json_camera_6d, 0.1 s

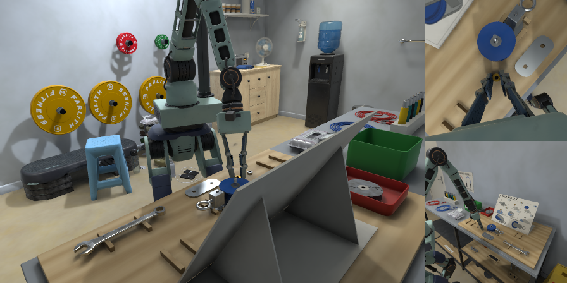R 75 93 835, 8 100 3, -99 8 -9, 20. Base. Camera 424, -4 -94 -35
{"arm": {"position": [0.075, 0.093, 0.835], "rotation": [0.094, 0.019, -0.995, -0.993, 0.078, -0.092], "gripper": 0.020}, "base": [0.000, 0.000, 0.000]}

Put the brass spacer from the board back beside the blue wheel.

{"arm": {"position": [0.071, 0.081, 0.818], "rotation": [0.067, 0.020, -0.998, -0.996, 0.068, -0.066], "gripper": 0.000}, "base": [0.000, 0.000, 0.000]}
